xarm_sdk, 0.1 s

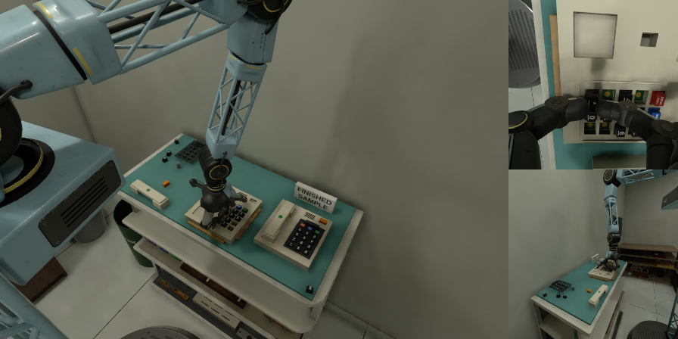R 482 -118 54, 6 4 -100, 98 -18 5, 6, tips 0 -17 158, 30 116 164, 0 13 160, -30 116 164. Base. Camera -98 -452 896, 69 25 -68, 37 -93 3
arm.set_servo_cartesian([481.9, -118.2, 53.7, 177.1, -2.7, 79.8])
arm.set_gripper_position(32)
arm.move_thumb(0.0, -16.5, 157.7)
arm.move_index(30.3, 116.4, 163.5)
arm.move_middle(0.0, 12.6, 160.0)
arm.move_ring(-30.3, 116.4, 163.5)
base.move(0.0, 0.0, 0.0)

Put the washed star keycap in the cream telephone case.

arm.set_servo_cartesian([482.1, -118.2, 50.6, 177.0, -2.7, 79.8])
arm.set_gripper_position(11)
arm.move_thumb(0.0, -15.4, 157.1)
arm.move_index(30.3, 116.7, 163.4)
arm.move_middle(0.0, 10.6, 159.6)
arm.move_ring(-30.3, 116.1, 163.7)
